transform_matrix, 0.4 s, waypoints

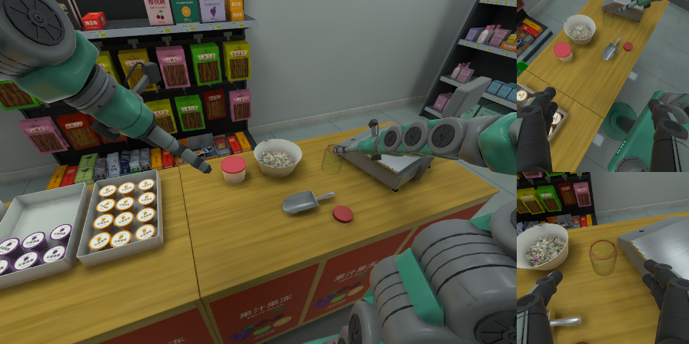R 641 -503 193, 77 0 -64, 0 -100 0, 116, tips 0 -67 145, 12 66 146, -12 66 147. L 401 55 445, 27 -45 -85, -81 -59 5, 126, tips 0 75 145, 12 -74 147, -12 -74 147. Camera 32 -17 699, 73 -16 -66, -21 -98 0
right matrix: 0.644 -0.003 0.765 0.641 -0.004 -1.000 -0.001 -0.503 0.765 -0.003 -0.644 0.193; gripper: 0.116; thumb: 0.000 -0.067 0.145; index: 0.012 0.066 0.146; middle: -0.012 0.066 0.147
left matrix: 0.525 -0.806 0.274 0.401 -0.671 -0.590 -0.450 0.055 0.524 0.053 -0.850 0.445; gripper: 0.126; thumb: 0.000 0.075 0.145; index: 0.012 -0.074 0.147; middle: -0.012 -0.074 0.147

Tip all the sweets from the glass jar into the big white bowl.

done
